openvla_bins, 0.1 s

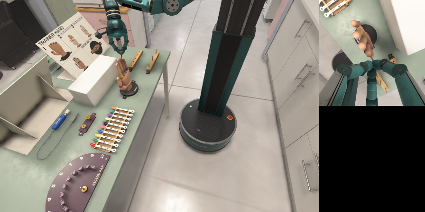R -193 -276 802, -1 59 80, -24 -78 58, 0, tips 0 -6 151, 7 4 152, -5 3 152. Base. Camera 1556, -7 -61 -79

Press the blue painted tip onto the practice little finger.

129 128 128 128 128 128 0 128 128 128 128 128 128 128 128 128 128 128 128
